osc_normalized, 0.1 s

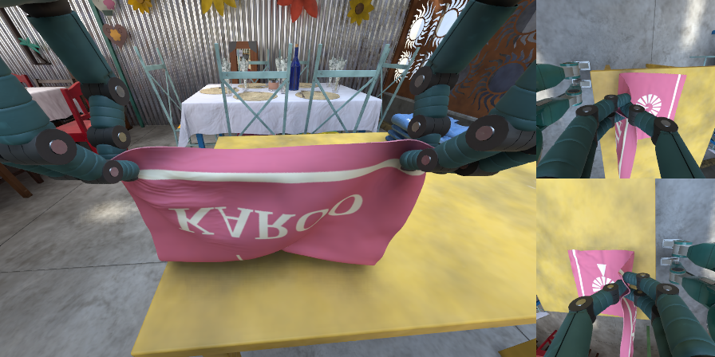R 320 -126 996, 20 1 -98, -98 -1 -20, 0, tips 0 -6 145, 12 4 147, -12 1 147. L 318 122 991, 19 0 -98, 98 0 19, 0, tips 0 1 145, 12 -1 147, -12 -4 147. Base. Head 0 35. Camera 196 0 1058, 82 0 -57, 0 -100 0

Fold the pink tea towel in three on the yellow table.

[-0.038, 0.001, -0.045, 0.005, 0.036, 0.002, 1.00, 0.000, 0.000, 0.000, 0.000, 0.000, 0.000, 0.000, 0.000, 0.000, -0.036, -0.005, -0.050, 0.000, 0.035, -0.003, 1.00, 0.000, 0.000, 0.000, 0.000, 0.000, 0.000, 0.000, 0.000, 0.000, 0.000, 0.000, 0.000, 0.000, 0.000]
